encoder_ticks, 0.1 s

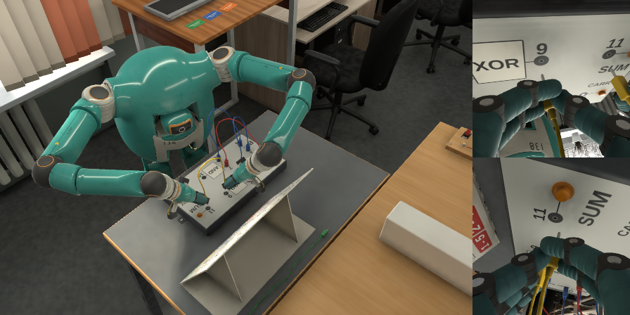R joints 97 63 -72 103 -60 60 17, 460 -39 94, -15 59 -79, -82 -52 -23, 0, tips 0 -9 145, 12 -1 143, -12 12 146. L joints 108 56 -87 88 -42 77 -24, 441 59 96, -46 -42 -79, 40 -89 24, 0, tips 0 8 145, 12 1 143, -12 -12 147. Torso joints 433. Base. Camera 1269 -250 1109, -65 27 -71, 43 90 -5
3150,2760,1225,3219,1365,2733,2240,0,0,-9,145,12,-1,143,-12,12,146,3280,2680,1056,3051,1567,2926,1779,0,0,8,145,12,1,143,-12,-12,147,433,0,0,2048

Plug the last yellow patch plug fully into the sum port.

3150,2760,1225,3219,1364,2733,2241,0,0,0,141,12,-3,142,-12,-5,139,3280,2681,1056,3051,1567,2926,1780,0,0,-1,141,12,2,142,-12,6,139,433,0,0,2048
